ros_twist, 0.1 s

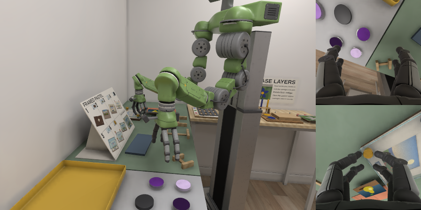R 456 -327 50, -6 -5 -100, 67 -74 0, 29, tips 19 -23 147, 18 22 146, -18 19 145, -18 -19 146. L 411 393 139, 0 0 -100, 17 -98 0, 126, tips 18 74 147, 18 -74 147, -18 -74 147, -18 74 147. Base. Camera 549 1036 478, -16 -95 -26, -99 15 4

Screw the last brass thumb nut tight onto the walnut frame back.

right_twist: {linear: {x: 0.009, y: -0.009, z: -0.003}, angular: {x: 0.00, y: 0.00, z: 0.74}}
right_gripper: {position: 0.029}
right_thumb: {thumb_x: 0.000, thumb_y: 0.000, thumb_z: 0.000}
right_index: {index_x: 0.000, index_y: 0.000, index_z: 0.000}
right_middle: {middle_x: 0.000, middle_y: 0.000, middle_z: 0.000}
right_ring: {ring_x: 0.000, ring_y: 0.000, ring_z: 0.000}
left_twist: {linear: {x: 0.000, y: 0.000, z: 0.000}, angular: {x: 0.00, y: 0.00, z: 0.00}}
left_gripper: {position: 0.126}
left_thumb: {thumb_x: 0.000, thumb_y: 0.000, thumb_z: 0.000}
left_index: {index_x: 0.000, index_y: 0.000, index_z: 0.000}
left_middle: {middle_x: 0.000, middle_y: 0.000, middle_z: 0.000}
left_ring: {ring_x: 0.000, ring_y: 0.000, ring_z: 0.000}
cmd_vel: {linear: {x: 0.000, y: 0.000}, angular: {z: 0.00}}
